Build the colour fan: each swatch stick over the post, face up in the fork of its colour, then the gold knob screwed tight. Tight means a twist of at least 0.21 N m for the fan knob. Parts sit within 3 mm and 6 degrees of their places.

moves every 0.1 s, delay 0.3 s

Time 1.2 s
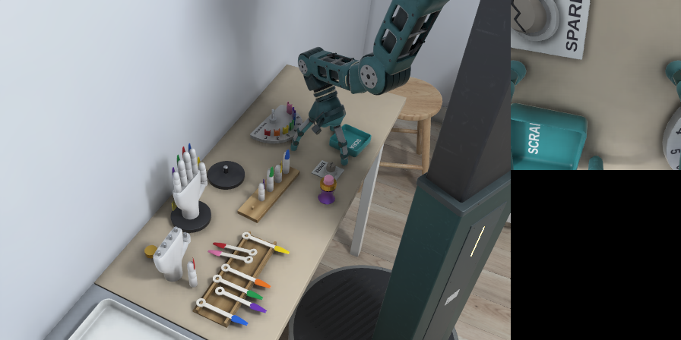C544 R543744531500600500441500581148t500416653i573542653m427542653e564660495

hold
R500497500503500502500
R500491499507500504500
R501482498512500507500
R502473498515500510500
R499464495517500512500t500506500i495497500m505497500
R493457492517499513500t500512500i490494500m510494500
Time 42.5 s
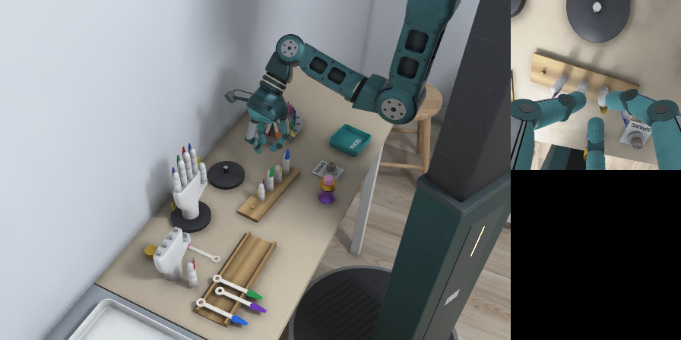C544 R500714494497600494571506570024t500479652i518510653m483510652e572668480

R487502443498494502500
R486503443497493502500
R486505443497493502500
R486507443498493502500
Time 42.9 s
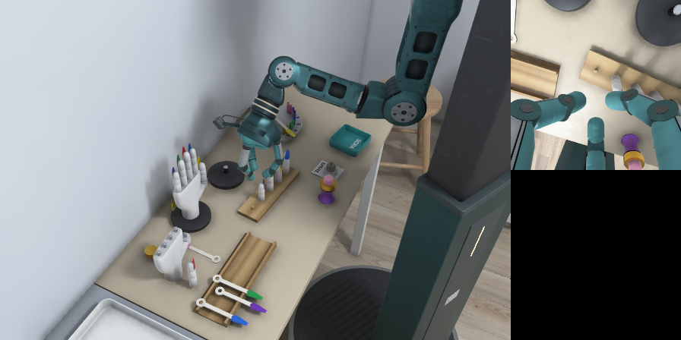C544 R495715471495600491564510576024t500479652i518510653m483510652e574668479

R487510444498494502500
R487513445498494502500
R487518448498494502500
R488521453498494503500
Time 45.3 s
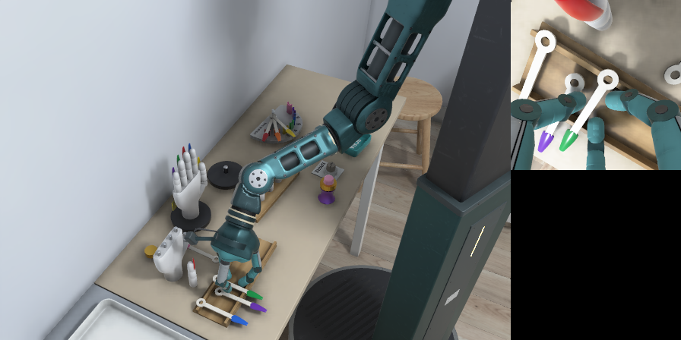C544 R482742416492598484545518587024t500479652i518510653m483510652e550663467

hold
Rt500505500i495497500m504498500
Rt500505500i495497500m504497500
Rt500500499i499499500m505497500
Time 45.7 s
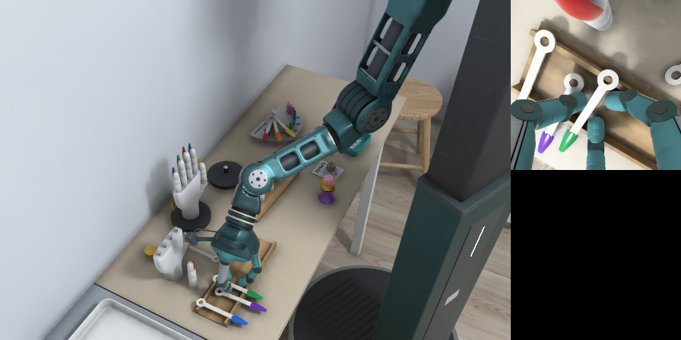C544 R482743416492598484545518587020t500482652i516509653m484509653e550663467

Rt500499499
Ri500500499m506497499
Rt500502500i497498499m502499499
Rt500503499i496498498m502499498
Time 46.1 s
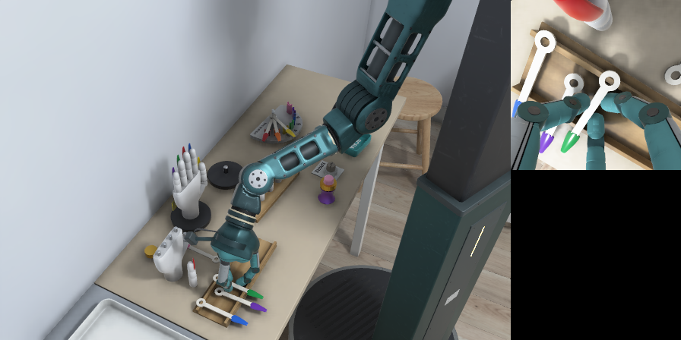C544 R482742416492598484545518587014t500483653i513507653m488507653e550663467

Rm501499499
R500499500i498499499m501499499
R500496500
R500493500m501499499
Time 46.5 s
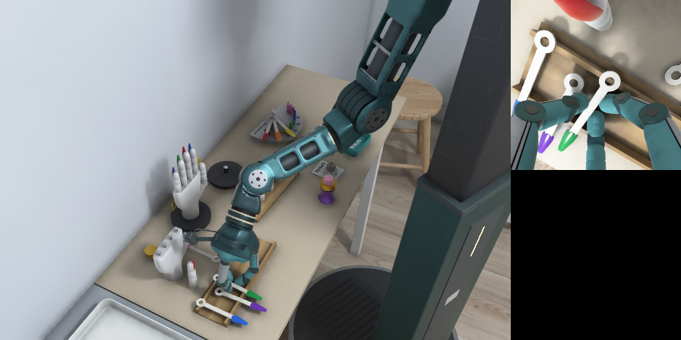C544 R482743416492598484545518587011t500483653i511506652m490506652e550663467

R500491500
R500489500
R501488501
R500491500
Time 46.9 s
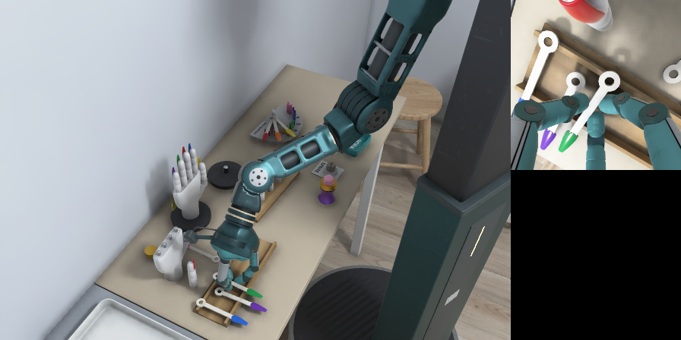C544 R482741416492598484545518587011t500483652i511506652m490506652e550663467

R500495500
hold
hold
hold
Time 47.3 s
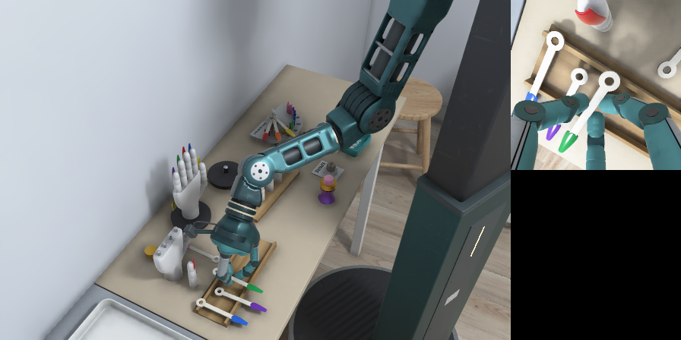C544 R482737416492598484545518587011t500483652i511506652m490506652e552664468

R501497506
R503492513
R505487522
R507484529501500499500
R509481536502501499500
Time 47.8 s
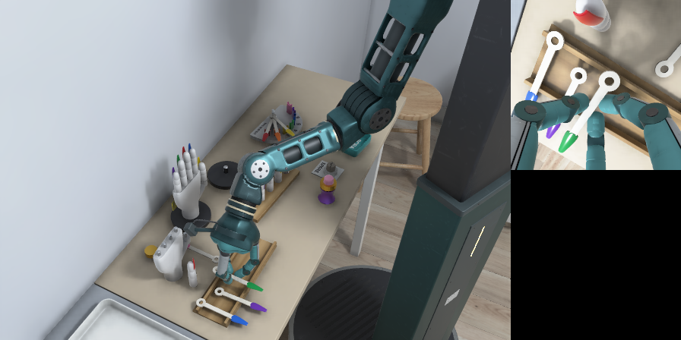C544 R482736418492598484545518587011t500483652i511506652m490506652e552664468

R510478542502501499500
R511478548502501499500
R512479551502501499500
R512481552502501498500
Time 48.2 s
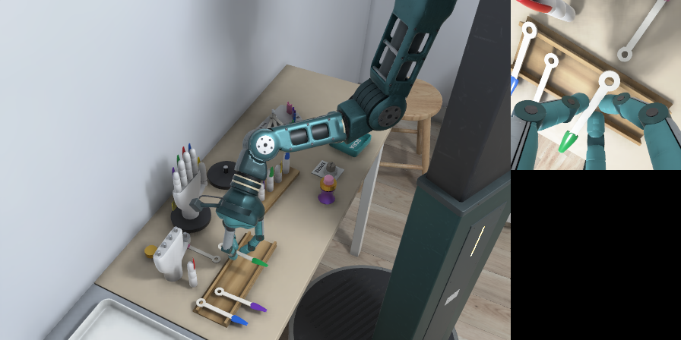C544 R485729430492599486546516587011t500483652i511506652m490506652e559666473

R512483553502501498500
R512486554
R513488554502501499500
R512491554503501498500
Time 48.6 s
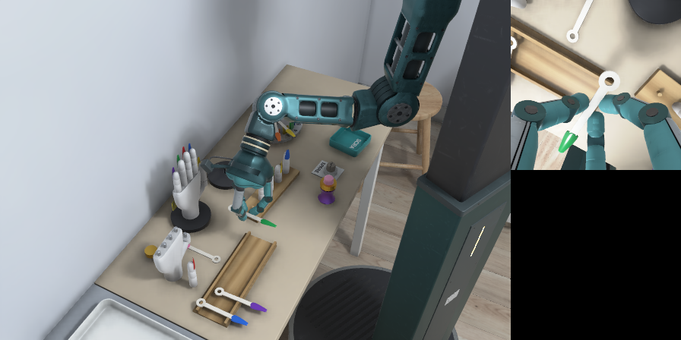C544 R490720451494599488548514587011t500483652i511506652m490506652e568667478

R512492555503501498500
R512495556503501498500
R513497556
R512499556502501499500
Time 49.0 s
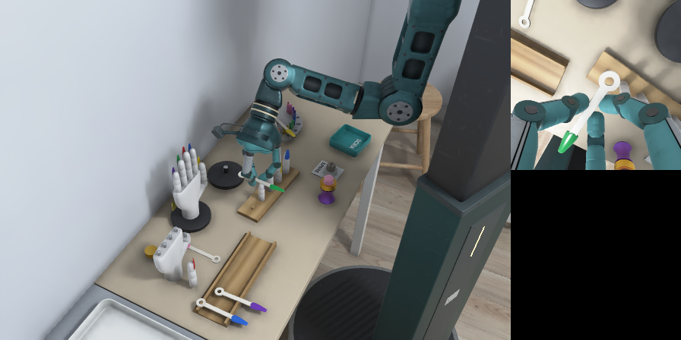C544 R496715473495599490549511586011t500483652i511506652m490506652e571668479

R512500556503501499500
R512501556503501498500
R512501557503501498500
R512503557
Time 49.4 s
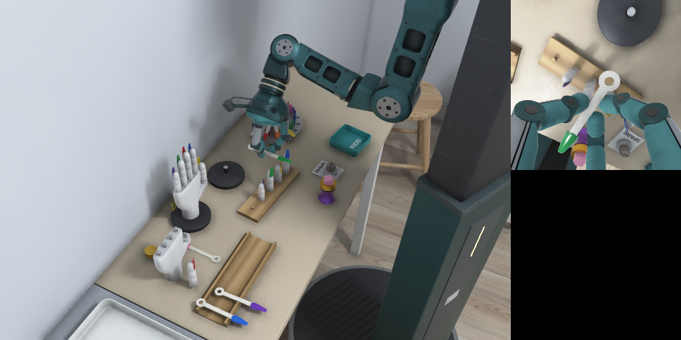C544 R501714495496600492551509586011t500483652i511506652m490506652e569667482

R513504556502501499500
R513505555503501498500
R513507555503501498500
R511510552503501499500
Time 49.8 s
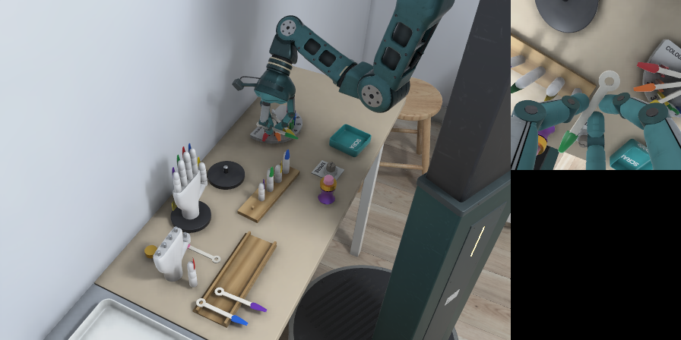C544 R507715518497600495552506585011t500483652i511506652m490506652e564666489

R511513547502501499500
R509514538502501499500
R507515530
R505514521
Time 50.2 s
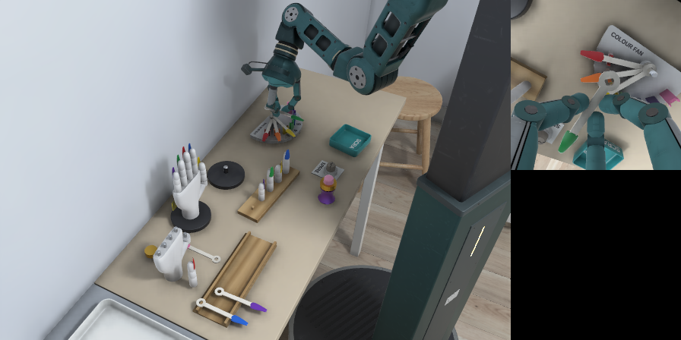C544 R512718540499600498553502585011t500483652i511506652m490506652e559663500

R503513515
R502514511501500499500
R502515508
R501514505
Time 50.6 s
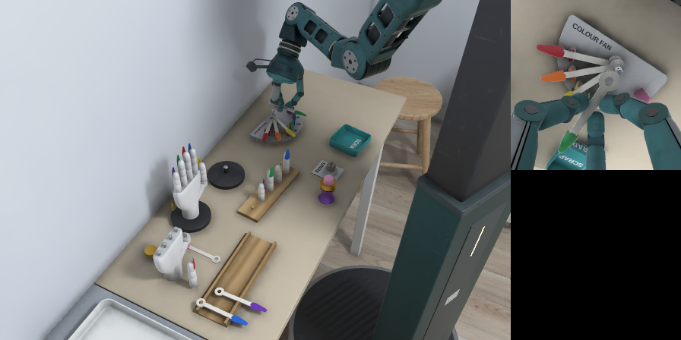C544 R515724552499600499554501584011t500483652i511506652m490506652e557660510

R500512503
R500508501
hold
hold
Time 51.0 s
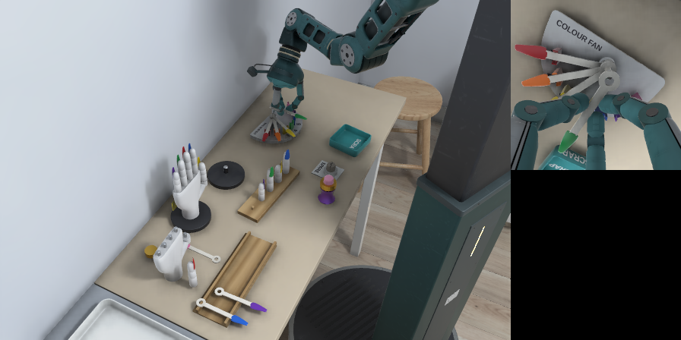C544 R515730555500600500554500584011t500483652i511506652m490506652e556658513

hold
R500500500
R501501500
R501502500
R500504500
R500505500
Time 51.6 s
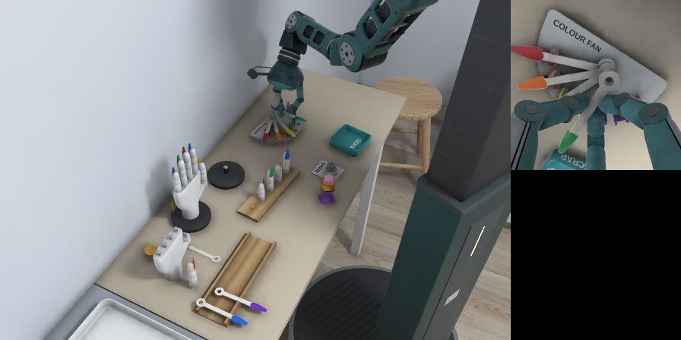C544 R515732555500600500554500584011t500483652i511506652m490506652e555658514

R500506500
R500505500
R500504500
R500502500
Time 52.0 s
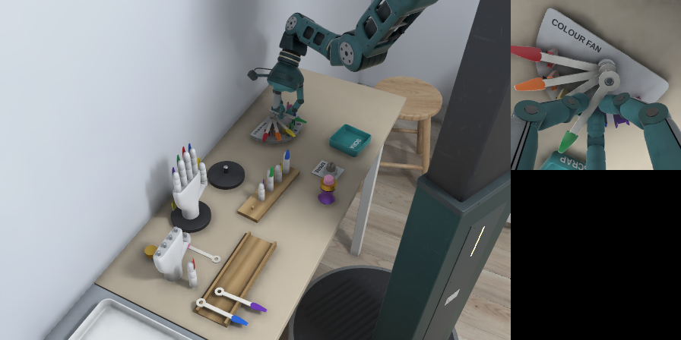C544 R515733555500600500554500584011t500483652i511506652m490506652e555657514

hold
hold
Rt500501500i500499500m500499500
Rt500501500
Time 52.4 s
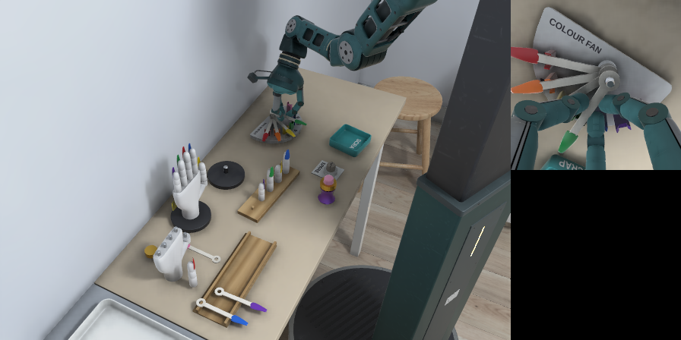C544 R515735555500600500554500584011t500483652i511506652m490506652e555657515

Rt500499500i501501500m499501500
Rt500498500i502501500m498501500
Rt500497500i502501500m498501500
Rt500497500i503502500m497502500
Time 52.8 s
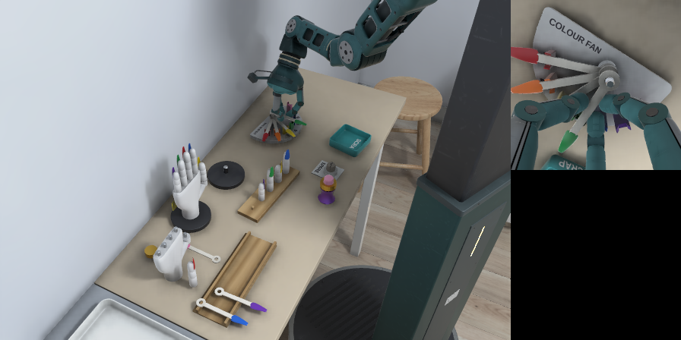C544 R515735555500600500554500584012t500483653i511506653m489506652e555657515

Rt500499500i504502500m495503500
Rt500501500i504502500
hold
hold
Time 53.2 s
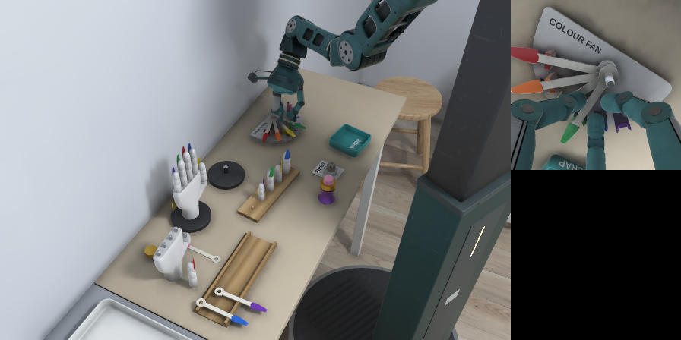C544 R515735555500600500554500584018t500479653i514508652m487508652e555657515

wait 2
R500493500
R500484499
R498476495
R496471488t500499500
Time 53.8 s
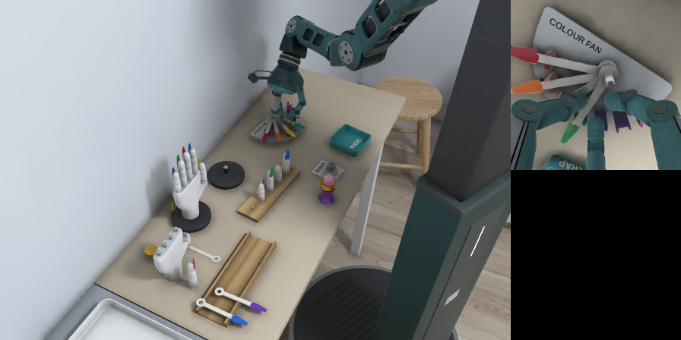C544 R515735555500600500554500584022t500481653i517510652m483510652e555657515

R493471474
R490474461
R487481450500499500500
R486486446
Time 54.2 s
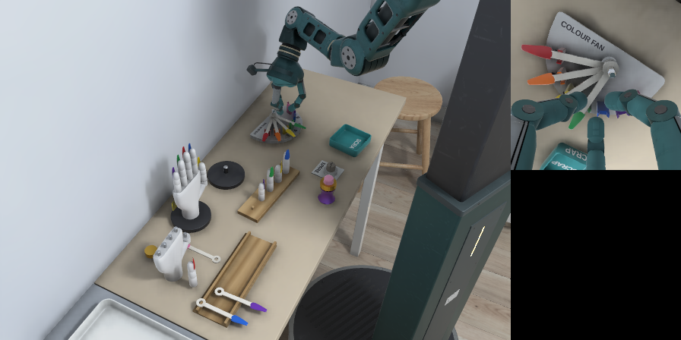C544 R515726553500600500554500584022t500481653i517510652m483510652e556659511

R485491445
R485493445499499500500
R485495445
R485496445499499501500i501500500m499500500
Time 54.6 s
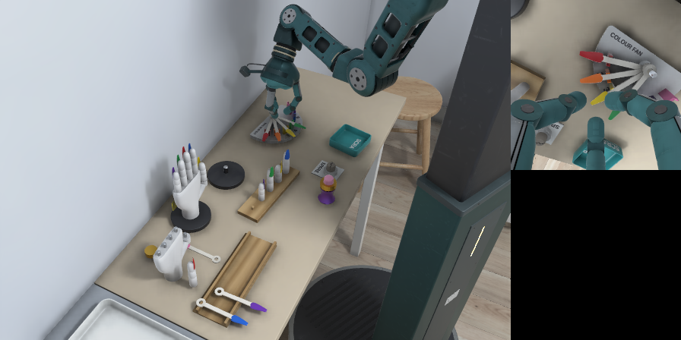C544 R510717534500600501553499585023t500480653i517510652m483510652e560664498

R485498444500499501500
R485498444
R485499444499499500500
R485499445499499500500
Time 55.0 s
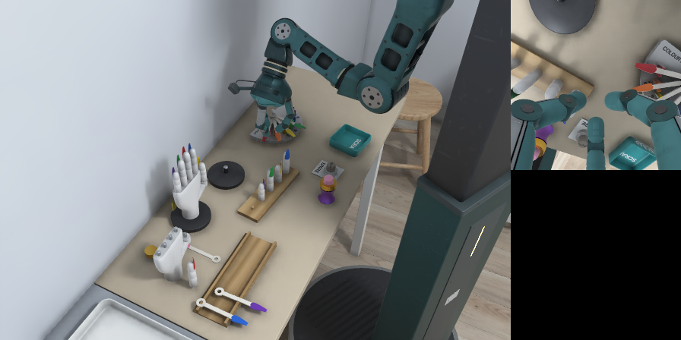C544 R504715512500600500552499585023t500480653i517510652m483510652e564667487

R485500445499499501500
R484500445499499501500
R485501445
R484501444499499500500
